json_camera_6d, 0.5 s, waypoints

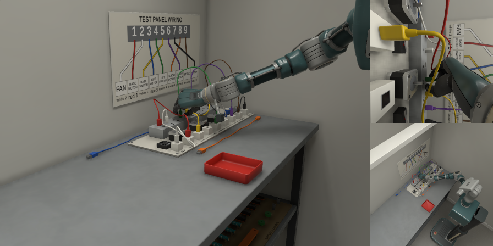R -12 -37 1342, -30 42 86, -95 -15 -26, 11, tips 15 29 124, 15 65 125, 7 43 71, -10 40 65, -21 39 59. Base. Camera 399, 1 -96 -28
{"arm": {"position": [-0.012, -0.037, 1.342], "rotation": [-0.021, 0.897, -0.441, -0.954, -0.150, -0.259], "gripper": 0.011, "thumb": [0.015, 0.029, 0.124], "index": [0.015, 0.065, 0.125], "middle": [0.007, 0.043, 0.071], "ring": [-0.010, 0.040, 0.065], "little": [-0.021, 0.039, 0.059]}, "base": [0.000, 0.000, 0.000]}

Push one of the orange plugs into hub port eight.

{"arm": {"position": [-0.013, -0.036, 1.340], "rotation": [-0.022, 0.898, -0.440, -0.954, -0.150, -0.260], "gripper": 0.010, "thumb": [0.015, 0.029, 0.124], "index": [0.015, 0.064, 0.125], "middle": [0.006, 0.043, 0.074], "ring": [-0.010, 0.040, 0.065], "little": [-0.021, 0.039, 0.059]}, "base": [0.000, 0.000, 0.000]}
